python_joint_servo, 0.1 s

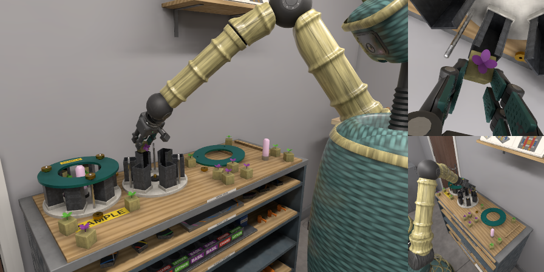R joints 150 -7 24 102 -79 -36 95, 853 -18 1042, 69 -25 -68, 22 97 -13, 35. Torso joints 511. Base. Camera 46 690 1362, 56 -78 -28, -81 -59 0
arm.servo_j([2.622, -0.122, 0.413, 1.774, -1.384, -0.626, 1.653])
arm.gripper.move(0.035)
torso.move(0.511)
base.move(0.000, 0.000, 0.000)

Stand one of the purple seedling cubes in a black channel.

arm.servo_j([2.610, -0.127, 0.412, 1.758, -1.379, -0.627, 1.648])
arm.gripper.move(0.031)
